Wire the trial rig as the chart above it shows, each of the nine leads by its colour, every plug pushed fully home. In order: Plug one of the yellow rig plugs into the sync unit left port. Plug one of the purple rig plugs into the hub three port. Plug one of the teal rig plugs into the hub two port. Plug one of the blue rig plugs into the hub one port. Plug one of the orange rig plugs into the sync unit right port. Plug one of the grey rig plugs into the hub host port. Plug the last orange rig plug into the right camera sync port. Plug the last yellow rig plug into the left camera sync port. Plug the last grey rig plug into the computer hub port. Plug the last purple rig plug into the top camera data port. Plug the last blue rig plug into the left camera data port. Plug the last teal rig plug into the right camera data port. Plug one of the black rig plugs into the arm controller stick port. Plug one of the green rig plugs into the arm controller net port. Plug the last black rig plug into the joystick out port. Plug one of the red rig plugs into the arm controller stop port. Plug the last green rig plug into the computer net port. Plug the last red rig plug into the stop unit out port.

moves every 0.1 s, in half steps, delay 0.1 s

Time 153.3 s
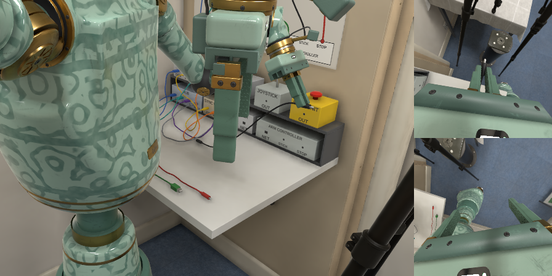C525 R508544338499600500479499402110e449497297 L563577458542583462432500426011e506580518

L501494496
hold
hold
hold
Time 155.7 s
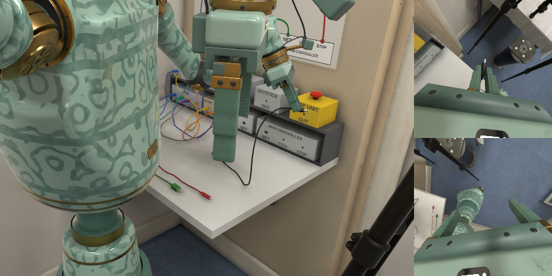C525 R508544338499600500479500402110e449497297 L563589477548587490476502403011e494583527

L501558562502462501500e452516510
L500562566502464501500
L501562570502464501500
L501564575501462498500
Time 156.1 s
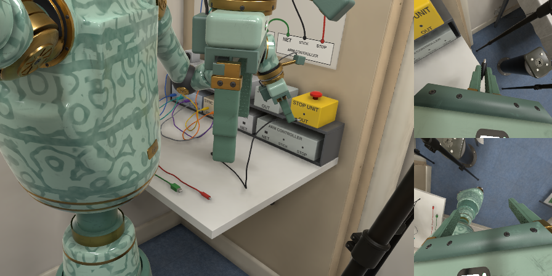C525 R508544338499600500479500402110e449497297 L563603491548588505505503400011e484586529

L500566578501462498500
L498568582501464498500
L498568584501464498500
L497566586499464497500
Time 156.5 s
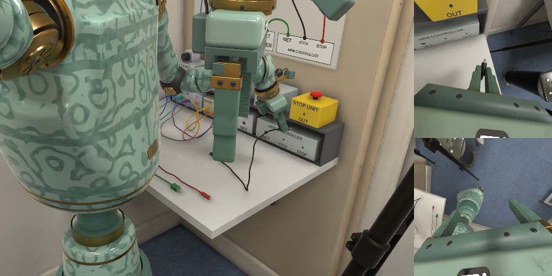C525 R508544338500600500479500402110e449497297 L563618509545587519533503406011e475587532

L499566587499466497500
L502566585499466497500
L507564581499468497500
L512560574499472497500e509498499
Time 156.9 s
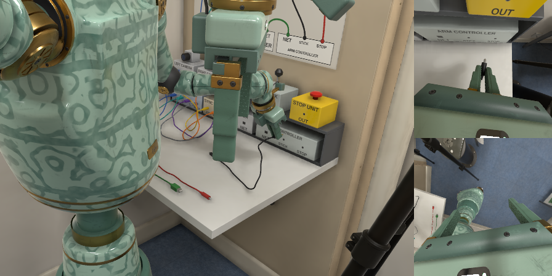C525 R508544338500600500479500402110e449497297 L563633528540587529556502417011e472587532

L514548556501480498500e517498500
L516534538501486498500
L515516522
L511504510498498499500
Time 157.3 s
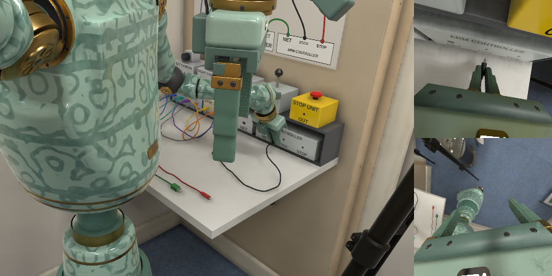C525 R508544338500600500479499402110e449497297 L566642539536587535568501426011e475587532

L505500504
hold
hold
hold
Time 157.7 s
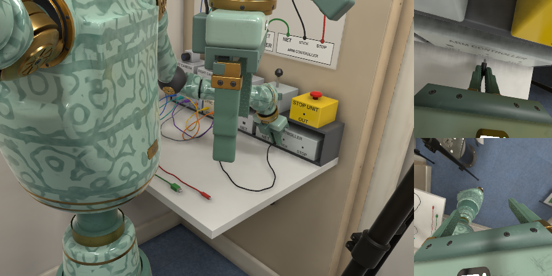C525 R508544338500600500479499402110e449497297 L567643540536587534568501426011e476587532

L506498502
L509498505
L510498508
L510498508
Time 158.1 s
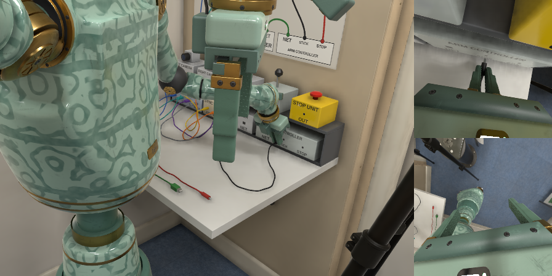C525 R508544338499600500479499402110e449497297 L569642541536587534568501426011e477586532

L509498510
L509498510
L511498512
L514498514
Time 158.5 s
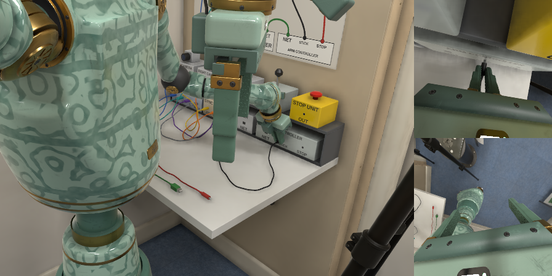C525 R508544338500600500479500402110e449497297 L570642542536587534568501426011e479586532

L516500516
L517498517
L512498513
L512498513
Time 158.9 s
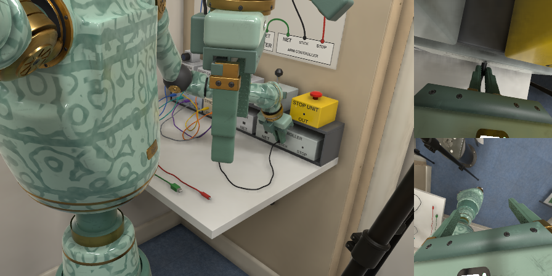C525 R507544338500600500479500402110e449497297 L572642543535588533568501426011e481585532

hold
hold
L504498506
L498498499504500495517
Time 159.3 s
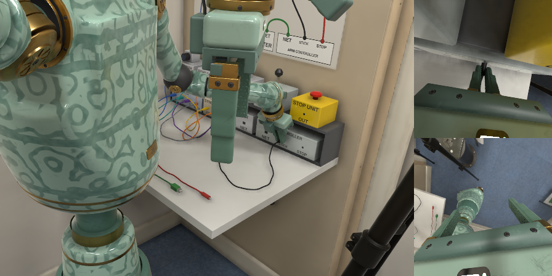C525 R508544338500600500479500402110e449497297 L572642543535587533568501426011e480585532

hold
hold
hold
hold
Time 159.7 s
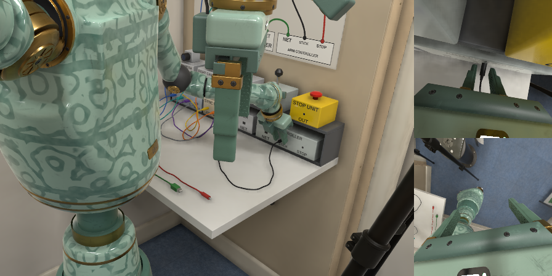C525 R508544338500600500479500402110e449497297 L571642543537586534568501426028e480586532

L498500499
hold
hold
hold
L489476490500506500500
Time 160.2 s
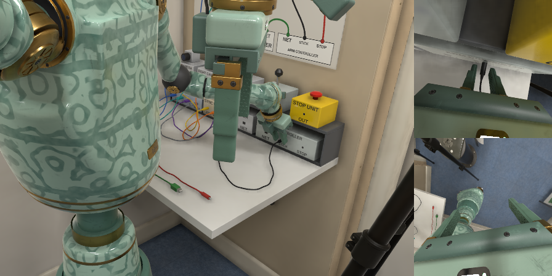C525 R508544338499600500479499402110e449497297 L571642543537586534568501426028e479586532

L475454474500516500500
L456448457503526499500
L438454442503532499503
L429468432503536499500e430478535
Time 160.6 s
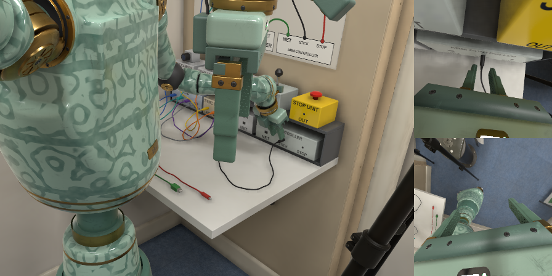C525 R508544338499600500479499402110e449497297 L566635538541586531559501419028e472584536

L426486427503538499500
L427502425500540500500
L427512425500540500500
L429518426500538500500
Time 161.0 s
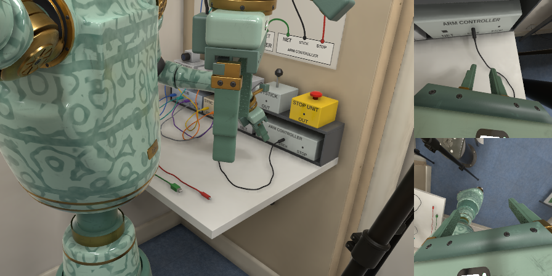C525 R508544338499600500479500402110e449497297 L548631520550585517530502405031e454579543

L431522427500538500500
L434526430499538502500e467478514
L434528434499538502500e476476515
L432526440499538502500
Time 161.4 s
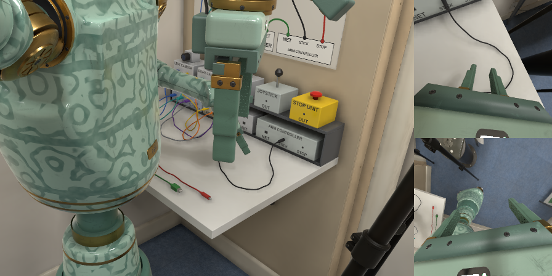C525 R508544338499600500479499402110e449497297 L533636504552585503502502400031e446574545

L426522444499538504503
L421518449499538504500
L419512454499538504500
L412506460499538504500
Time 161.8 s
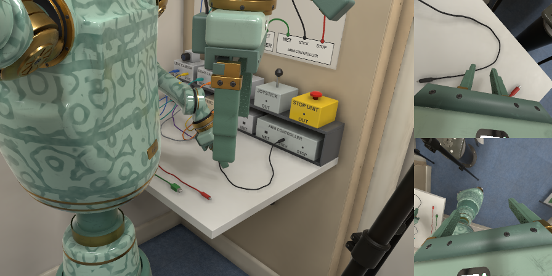C525 R508544338499600500479500402110e449497297 L516641492549586488473502404034e441568548

L406502465499538504500
L405500468497538501500
L406502473497538501500e495456521
L411510475499538502500
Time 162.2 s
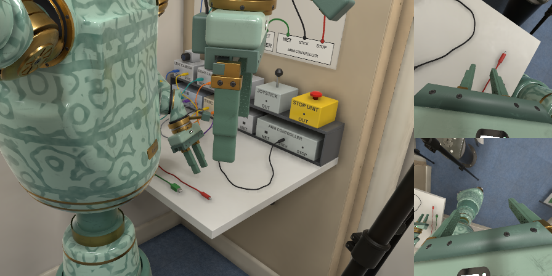C525 R508544338499600500479500402110e449497297 L496642485542587474446501416034e437558553

L423518479499536502500
L448528484498526499500
L475532487498518499500
L490522492498510499500
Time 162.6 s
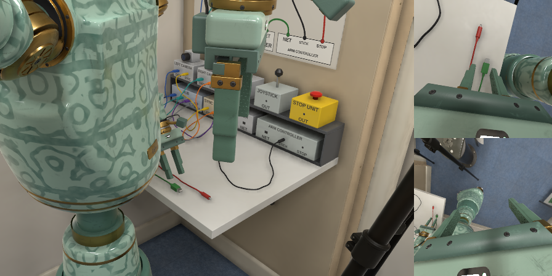C525 R508544338499600500479500402110e449497297 L482646480535587464428500431034e437558554

hold
hold
hold
hold
L504510499500498500500
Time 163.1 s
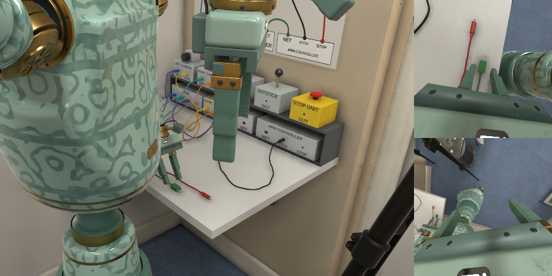C525 R508544338500600500479500402110e449497297 L481648480534587463426500433034e438558553

L507518498500496500500
L506516496
L503514497
L503510499
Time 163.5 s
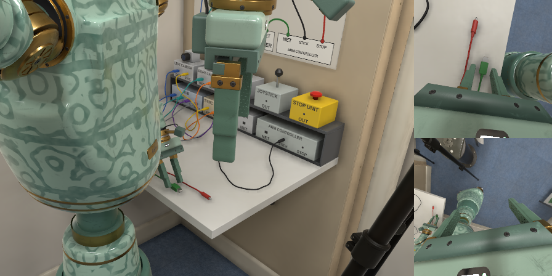C525 R508544338499600500479499402110e449497297 L482652479534587463427500431034e437561551

L502506501
hold
hold
L498500499500500500467
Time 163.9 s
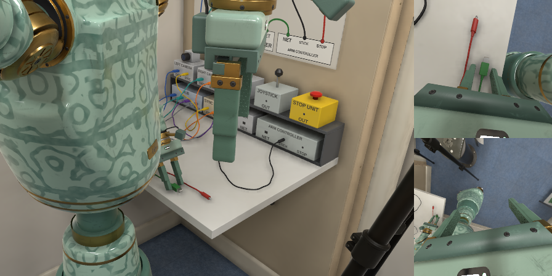C525 R508544338500600500479500402110e449497297 L483653479534587463427500431034e437562551

hold
hold
hold
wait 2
L508476503502492501500
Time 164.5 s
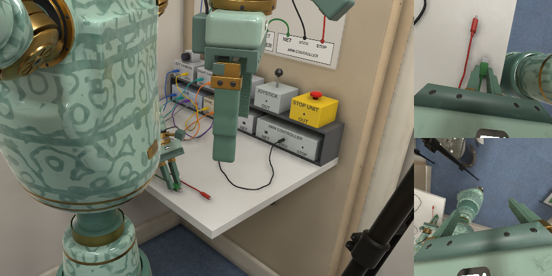C525 R508544338499600500479499402110e449497297 L482653479534586463427500431016e437562551

L520452505501482503500
L541450510501474503500
L561460519502468501500
L572474530500464500500
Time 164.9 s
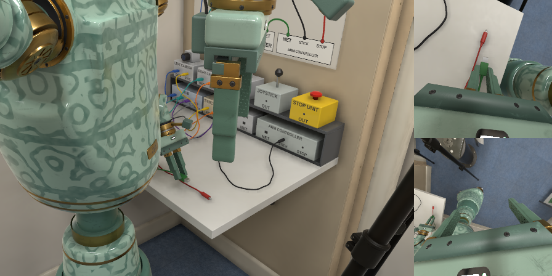C525 R508544338500600500479500402110e449497297 L491643482539588471441499419016e436560552

L578488538501462498500
L578496543503462499500
L574496548502462501500e512524489
L568494554501462498500e511516493
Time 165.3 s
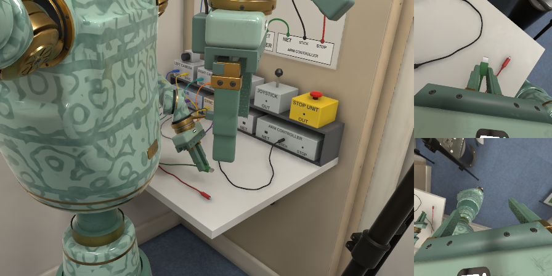C525 R508544338500600500479500402110e449497297 L508641491546588484467500406016e438565549

L561492562501462498500
L557488567501462498500
L552486569501462498500
L549486572503464499500
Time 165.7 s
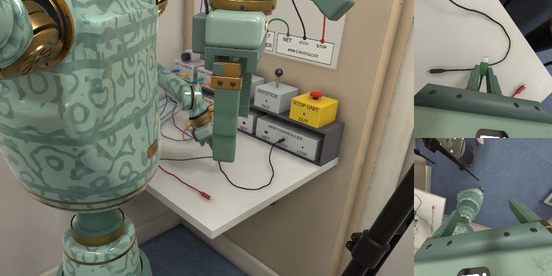C525 R508544338499600500479500402110e449497297 L521639505549587498495500400016e439567548

L547486578503464499500
L544488579501462498500
L544488579501462498500
L547492578503462499500e524516498
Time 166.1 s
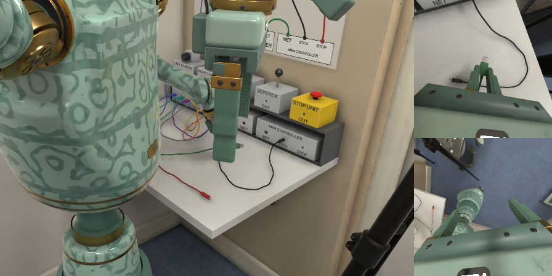C525 R508544338500600500479500402110e449497297 L531636523549587512524500403016e441569548

L549496577502462501500
L551500577500462500500
L552506576500464500500
L552516574500464500500
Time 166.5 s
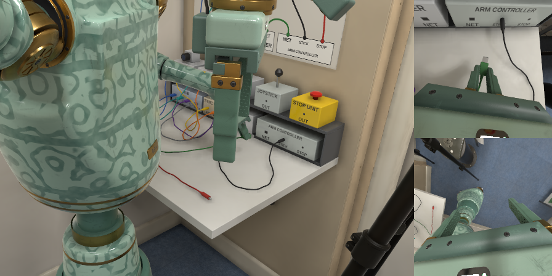C525 R508544338500600500479499402110e449497297 L542637540543587526551500414016e450574546

L552524569500466500500
L542526555502474501500
L530522536502484501500
L518514521501492498500
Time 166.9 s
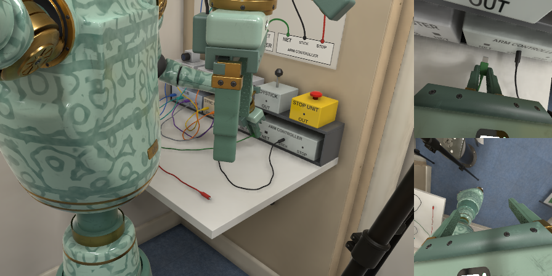C525 R508544338499600500479499402110e449497297 L551642552536587534567501426016e461579543

L511506510
L505502504
hold
hold
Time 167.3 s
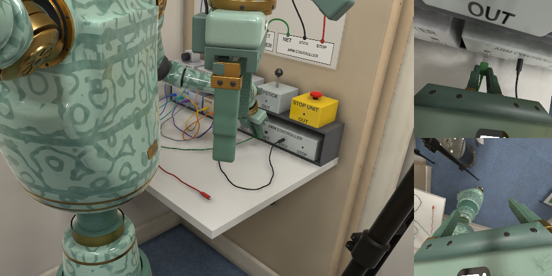C525 R508544338499600500479499402110e449497297 L553643554537587534568500426016e462580542

L505496504
L509496510
L509498510
L510498508
L510498508
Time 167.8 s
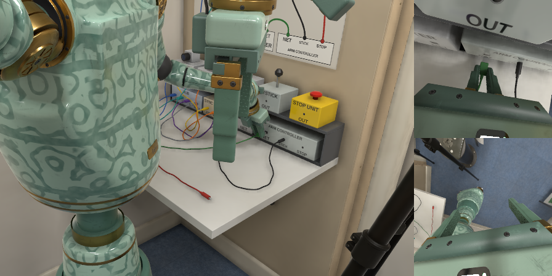C525 R508544338499600500479499402110e449497297 L555643556537587534568500426016e464579543

L509500510
L511500512
L514500514
L516500516
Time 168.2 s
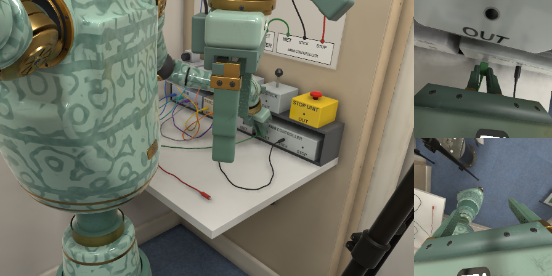C525 R508544338500600500479500402110e449497297 L557643557536587534568500426016e466579543

L517500517
L516500516
hold
hold
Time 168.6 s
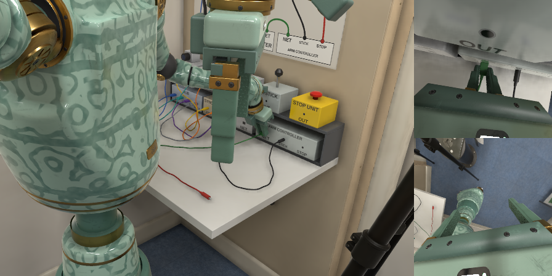C525 R507544338500600500479500402110e449497297 L558643558536587533568500426016e468579543

hold
L504498506
L497498501503500499516
L496498499
hold
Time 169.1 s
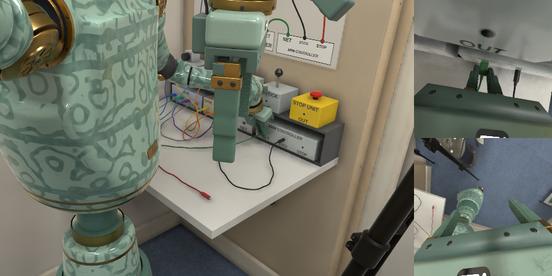C525 R508544338499600500479499402110e449497297 L558643558536587534568501426032e467579543

L498498499501500498500
L500500500
hold
hold
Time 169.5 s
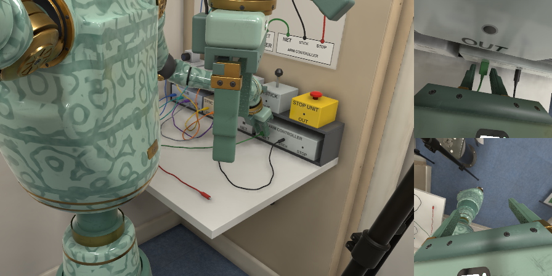C525 R508544338499600500479499402110e449497297 L557643558536587534568501426032e467579543

hold
L491478490500494500500e492494506
L479458480500488500500
L466456471503478499500
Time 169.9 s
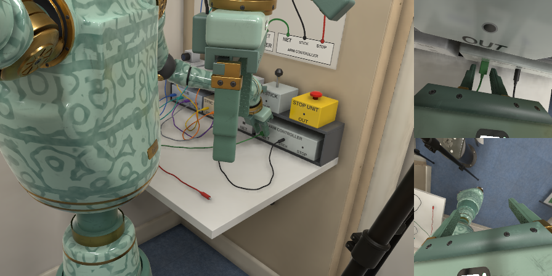C525 R508544338499600500479499402110e449497297 L556639557536587535570500428032e465578543

L454464462503470497497
L451478459503466497500
L450494461504466499500
L446504462503464499500
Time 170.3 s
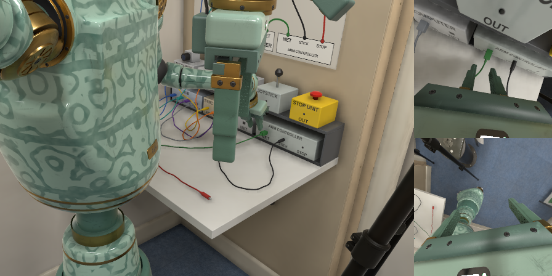C525 R508544338499600500479499402110e449497297 L547633548529585544584500445029e458585536

L442506460503464499500
L439506462500464500500
L437504461499464502500e475534434
L437506461497464501500
